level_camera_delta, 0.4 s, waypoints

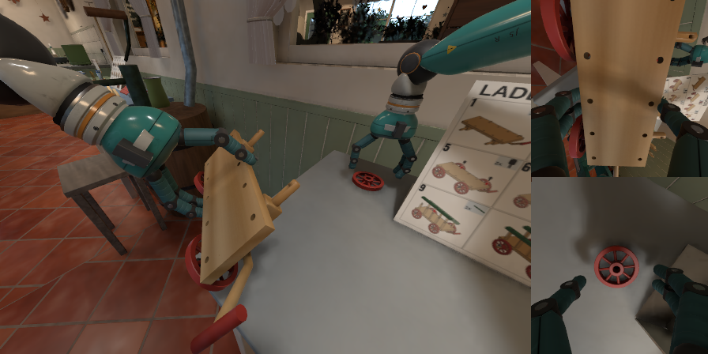R 294 254 399, 0 100 0, 96 0 -29, 94, tips 0 -56 145, 12 55 147, -12 55 147. L -68 171 220, 68 71 18, 68 -71 18, 98, tips 0 59 146, 12 -56 147, -12 -56 147. Base. Head -3 36. Camera 1050, 0 58 81, 100 0 0

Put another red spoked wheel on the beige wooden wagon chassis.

R498530502501500500501t500500500i500500500m500501500 L500499500500500500485t500474500i500521500m500521500 B500500500 E500500
